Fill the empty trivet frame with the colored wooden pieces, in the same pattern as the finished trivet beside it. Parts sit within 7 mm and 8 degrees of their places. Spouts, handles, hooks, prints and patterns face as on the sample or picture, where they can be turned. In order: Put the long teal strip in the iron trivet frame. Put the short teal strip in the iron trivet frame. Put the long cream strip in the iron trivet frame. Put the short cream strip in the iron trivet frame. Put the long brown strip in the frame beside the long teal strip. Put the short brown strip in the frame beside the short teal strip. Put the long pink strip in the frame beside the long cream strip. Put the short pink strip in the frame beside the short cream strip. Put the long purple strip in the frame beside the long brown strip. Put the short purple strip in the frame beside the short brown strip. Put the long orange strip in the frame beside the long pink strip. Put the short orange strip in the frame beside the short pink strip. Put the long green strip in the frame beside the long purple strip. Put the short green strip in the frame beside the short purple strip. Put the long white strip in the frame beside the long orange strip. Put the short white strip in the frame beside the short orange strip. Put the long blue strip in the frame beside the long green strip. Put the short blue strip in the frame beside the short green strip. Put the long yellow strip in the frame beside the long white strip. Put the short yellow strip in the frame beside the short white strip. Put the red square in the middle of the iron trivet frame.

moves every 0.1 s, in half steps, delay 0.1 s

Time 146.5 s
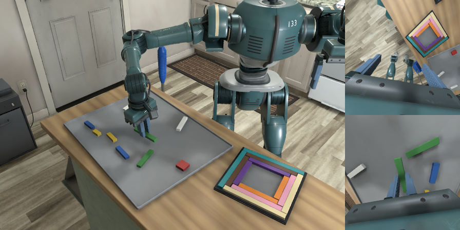C536 R480679456508599510436513425016e463624524 L613615431500600500400500501110e669571479

R601500472503504497500
R601500472503504497500
R603500474504504496500
R600500474504504496500
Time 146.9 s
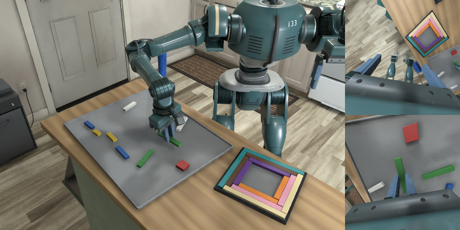C536 R502679450511599512434516426016e469630512 L613615431500600500400500501110e669571479

R593500475503504497500
R583500477503504497500
R560500483503502497500
R538500489
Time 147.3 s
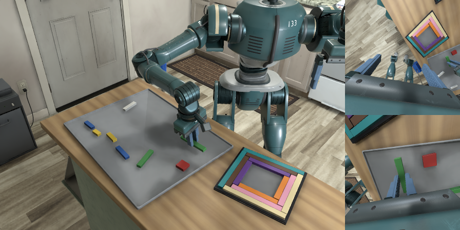C536 R521679445513598514432520429016e477634501 L613615431500600500400500501110e669571479

R518500495
hold
hold
hold
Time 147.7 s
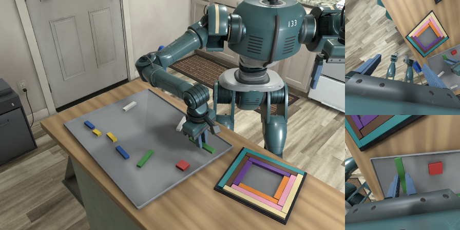C536 R524679444514598514433520429016e478635500 L613615431500600500400500501110e669571479

B501501501
B503506505
B506513511
B508521517
B511527522
